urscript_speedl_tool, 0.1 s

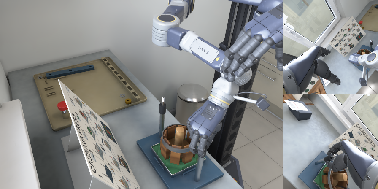R 175 558 502, -3 100 -1, -73 -3 -68, 20, tips 14 29 124, 24 65 125, 5 65 125, -10 43 56, -22 42 51. L 224 254 439, 0 100 0, 99 0 14, 96, tips 15 12 123, 21 -106 124, 4 -106 125, -13 -107 122, -28 -104 102. Base. Camera 725, 0 59 81, 100 1 0

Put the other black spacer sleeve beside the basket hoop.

speedl(in_tool([-0.002, 0.000, -0.047, 0.00, 0.00, 0.00]), a=5) # right
rq_move(169) # right
set_thumb([0.000, 0.000, 0.000]) # right
set_index([-0.010, 0.002, 0.000]) # right
set_middle([0.000, 0.000, 0.000]) # right
set_ring([0.000, 0.010, 0.020]) # right
set_little([-0.006, 0.009, 0.023]) # right
speedl(in_tool([0.000, 0.000, 0.000, 0.00, 0.00, 0.00]), a=5) # left
rq_move(0) # left
set_thumb([0.000, 0.000, 0.000]) # left
set_index([0.000, 0.000, 0.000]) # left
set_middle([0.000, 0.000, 0.000]) # left
set_ring([0.000, 0.000, 0.000]) # left
set_little([0.000, 0.000, 0.000]) # left
set_base([0.000, 0.000, 0.00])
